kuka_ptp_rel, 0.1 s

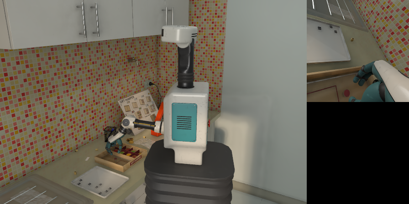R joints 5 39 92 54 -62 -26, 460 -408 73, 0 0 -100, 92 40 0, 31, tips 15 24 124, 23 70 125, 6 71 124, -10 40 64, -22 39 58. Torso joints 438. Base. Camera -94 1020 860, 20 -94 -29, -98 -20 -2

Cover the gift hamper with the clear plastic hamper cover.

PTP_REL {A1 -0.01, A2 -0.03, A3 -0.14, A4 0.03, A5 0.09, A6 -0.13}
GRIP(31.0)
SET_thumb({thumb_x 0.0, thumb_y -3.7, thumb_z 0.0})
SET_index({index_x 0.2, index_y 1.6, index_z 0.3})
SET_middle({middle_x 0.2, middle_y 1.0, middle_z 1.0})
SET_ring({ring_x 0.1, ring_y -1.1, ring_z 1.8})
SET_little({little_x 0.8, little_y 0.0, little_z 1.5})
